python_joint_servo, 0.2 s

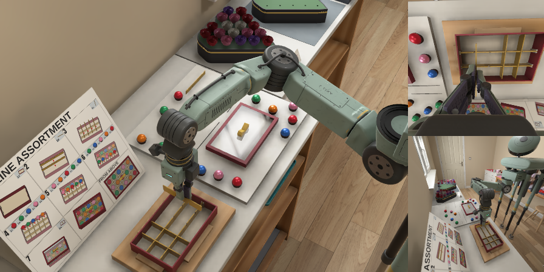R joints 17 100 -82 98 101 -97 -95, 655 280 115, -1 -1 -100, 5 100 -1, 1. Torso joints 606. Base. Camera 221 900 1183, 34 -57 -75, -86 -51 0
arm.servo_j([0.289, 1.741, -1.423, 1.703, 1.765, -1.700, -1.653])
arm.gripper.move(0.001)
torso.move(0.606)
base.move(0.000, 0.000, 0.000)

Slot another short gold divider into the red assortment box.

arm.servo_j([0.217, 1.739, -1.437, 1.688, 1.754, -1.680, -1.627])
arm.gripper.move(0.000)
torso.move(0.605)
